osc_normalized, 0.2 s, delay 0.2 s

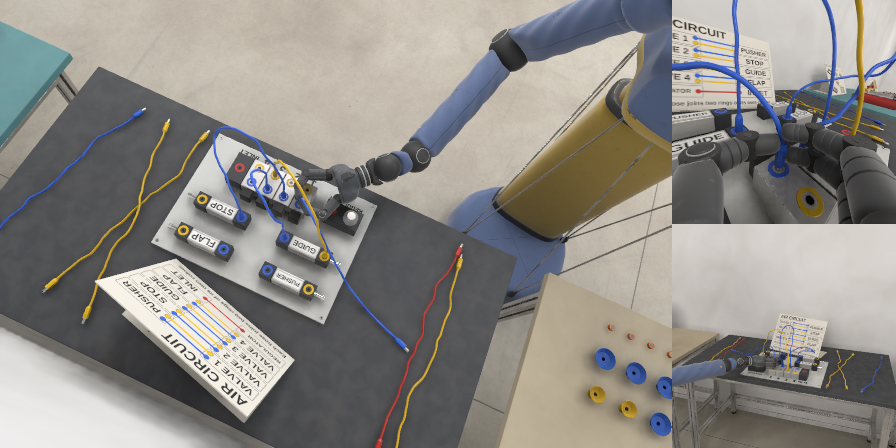R 665 -729 88, 81 -57 -14, -57 -82 9, 2, tips 0 -15 157, 15 6 158, -15 12 160. Base. Camera 1057 -478 1251, -32 -10 -94, -56 82 10

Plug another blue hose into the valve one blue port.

[-0.007, 0.000, -0.043, 0.000, 0.000, 0.000, 0.99, 0.000, 0.000, 0.000, 0.000, 0.000, 0.000, 0.000, 0.000, 0.000, 0.000, 0.000, 0.000]
